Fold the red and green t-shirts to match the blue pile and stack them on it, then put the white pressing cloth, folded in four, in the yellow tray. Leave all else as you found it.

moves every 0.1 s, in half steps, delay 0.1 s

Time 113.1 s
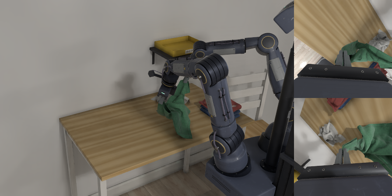C528 R559693652478590538498538408002e648628618 L522695596480592533538476589002e561616507

R513450484510490498500 L470446484506512513500
R513446484512490499500 L470444484506512513500
R513446484512490499500 L471444483506512513500
R515446483512490499500 L473444485506512513500
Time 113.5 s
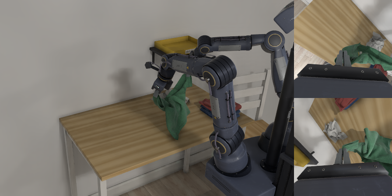C528 R561683649476587542504544411002e653624613 L516685593476589539547476585002e566615502

R515448483512490499500 L473444485506512513500
R516448481513490498500 L473444485505514514500
R516448481512490499500 L474442487505514514500
R518444480513490501500 L474442487506512513500
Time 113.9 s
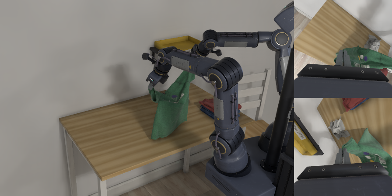C528 R564671645473583549511553416002e658621609 L509672589471584546558477579002e570615498

R520448484512492499500 L476444487506512513500
R517454486512492499500 L480452489506510513500
R514460488509492499500 L483458490505508511500
R514464488507494500500 L484460491506508508500e491506487
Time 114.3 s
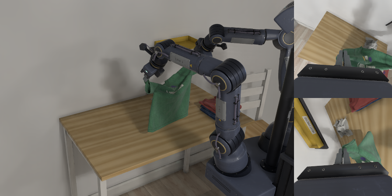C528 R567660642470579554517560422002e663618605 L503661587468579552566480572002e572616495

R516464489507494500500 L484460491505508507500e474512477
R515464487507494500500 L485462493504508509500e466518472
R516464489507494500500 L487462492504508509500e466518475
R512476492507496500500 L492474496502506506500e477514484
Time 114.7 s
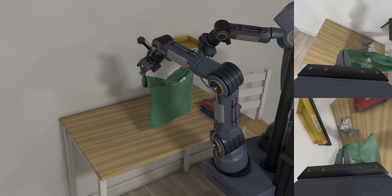C528 R570653639467576556520564426002e667616603 L500653585466576556571481568002e568618491

Le489504495
L502498499
hold
hold
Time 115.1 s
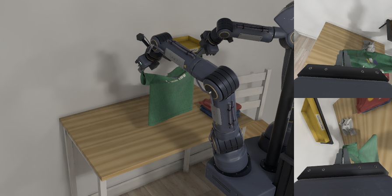C528 R571650639466574558522566428002e668616602 L498650585466574558573483566002e564620489

hold
L504498499
R504498499 L506498498
hold
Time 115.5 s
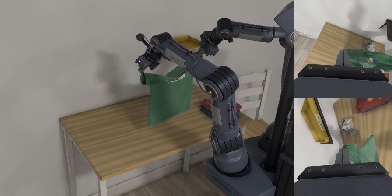C528 R571650639467574558522566428002e668616602 L498650585466574558573483566002e564620489

L504496499
hold
hold
hold
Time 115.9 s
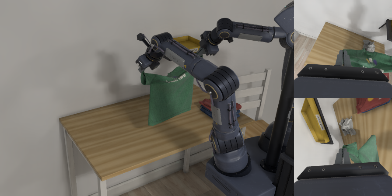C528 R571650639467574558522566428002e669616602 L499650585466574558573483566002e565620489

hold
hold
hold
hold
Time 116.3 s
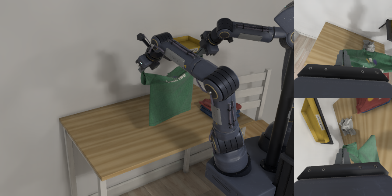C528 R571650639467574558522566428002e669616602 L499650585466574558573483566002e565620489

hold
hold
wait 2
B502505500
B506514500
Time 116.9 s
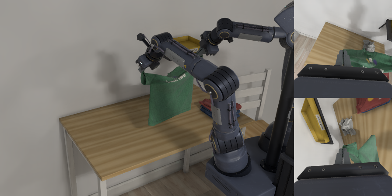C528 R571650639467574558522566428002e669616602 L499650585466574558573483566002e565620489

B511524500
B515534500
B518543499
R498500497 B521550499
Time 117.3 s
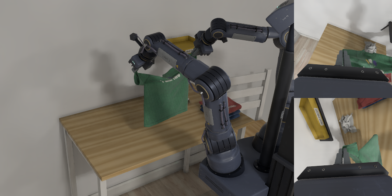C528 R561650638466574558522566428002e658616601 L489649584466574558573483566002e554620488

R501498497500500500500 B525556499
B526559500
B526561500
B526561499
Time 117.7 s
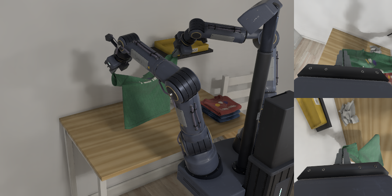C528 R536650635467574558522566428002e633616597 L463650581466574558574483566002e529620485

B525558499
B524556499
B521548500
B518540500
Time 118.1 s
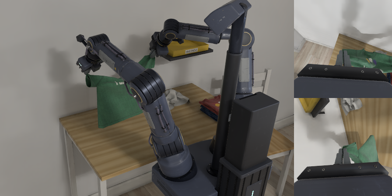C528 R508650631467574558522566428002e606616594 L435650578466574558574483565002e501620481

B514533500
B509522500
B505512500
L504498499
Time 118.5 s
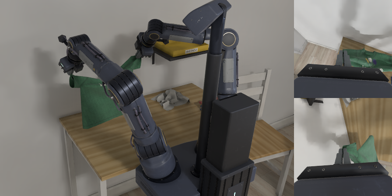C528 R493650629467574558521566428002e591616592 L420650576466574558574483565002e486620479

hold
hold
hold
hold
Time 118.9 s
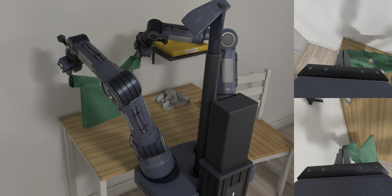C528 R493650629467574558521566428002e590616592 L420649576466574558574483565002e485620479

R518498519499502503500 L505498518
R532498539498504504500 L506498537502498499500
R536500548496506505500 L506500547
R535500547498506504500 L502500545502496499500
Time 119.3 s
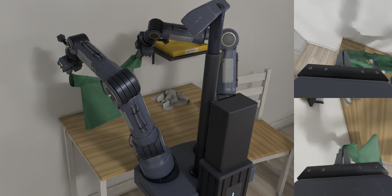C528 R495650633467574558519566427002e592616592 L420650580466574558573482566002e484619483

R534500545499506506500 L501498543502496499500
R535498544499506506500 L502498542502498499500
R534500545498504504500 L504500544502498496500
R534500545498504504500 L504500544
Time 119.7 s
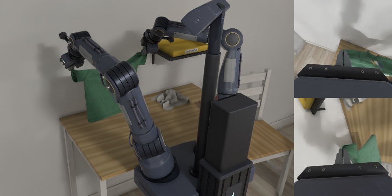C528 R502650643467574558514565425002e598616592 L420650589466574558571481567002e483616491

R535500547498506504500 L502500545502496499500
R534498545498506504500 L504500544502496499500
R534500545498506504500 L504500544502498499500
R532500543499506506500 L501500540503498498500
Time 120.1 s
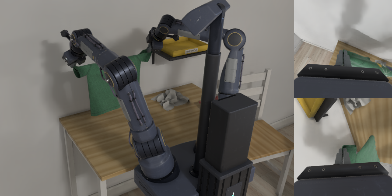C528 R508650652467575558510564424002e601616593 L420650598466575557569479569002e482615500

R520498525 L502498523
hold
R502498499500500500500
hold
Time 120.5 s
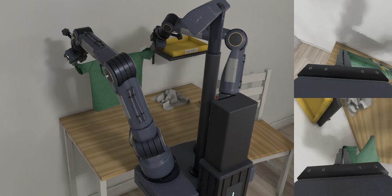C528 R513650660466574558506563423002e603616593 L420651605466574558568477569002e481615505

hold
hold
hold
R501498497 L501498497
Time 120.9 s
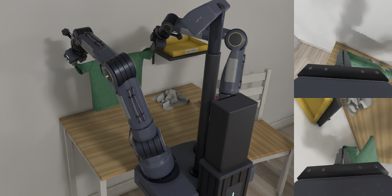C528 R513651660466574557506563422002e603616593 L420651605466574558568477569002e481615505

L499498498
hold
hold
hold
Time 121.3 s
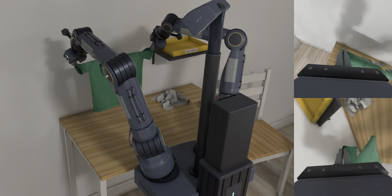C528 R512651659466575557506563422002e603616593 L420651605466574558568477569002e481615505

hold
hold
hold
hold
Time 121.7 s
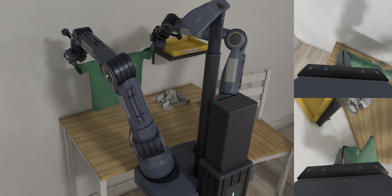C528 R512651659466575557506563422002e603616593 L420651605466574558568477569002e481615505

hold
hold
hold
hold
